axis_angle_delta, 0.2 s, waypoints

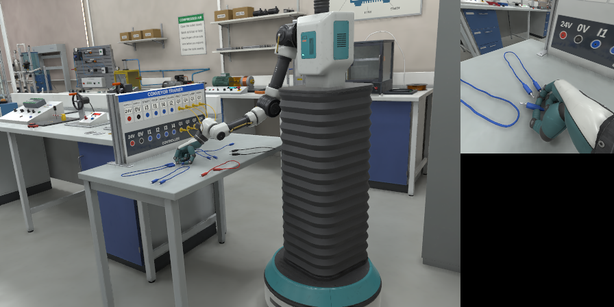R 528 -353 775, 39 30 -87, 61 -79 0, 0, tips 18 35 105, 20 56 107, 6 44 65, -10 41 58, -21 40 53. Base. Camera 1284 1204 1256, -53 -81 -25, -83 56 -6

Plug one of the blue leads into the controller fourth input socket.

position: -0.1 0.0 0.4; rotation: 0.20 0.90 -0.39 0.2; thumb: 0.1 1.1 -0.5; index: 0.0 -1.1 -0.7; middle: 0.0 0.1 -0.2; ring: 0.0 0.0 0.0; little: 0.0 0.1 -0.2
base: 0.0 0.0 0.0
